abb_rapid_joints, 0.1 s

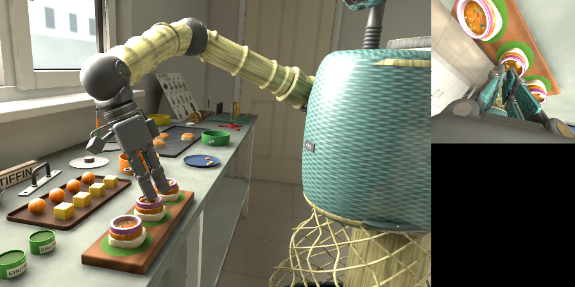R joints 113 0 68 79 141 80 49, 653 255 87, -39 6 -92, 24 -96 -17, 8. Torso joints 475. Camera 640 855 331, -17 -95 -24, -99 16 5
MoveAbsJ [112.9,0.0,67.6,78.8,141.0,79.8,49.0], vmax, fine, tool0;
g_MoveTo 7.9;
Set_torso [475.0];

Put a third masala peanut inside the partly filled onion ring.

MoveAbsJ [112.8,0.0,67.5,78.8,140.9,79.7,48.9], vmax, fine, tool0;
g_MoveTo 5.5;
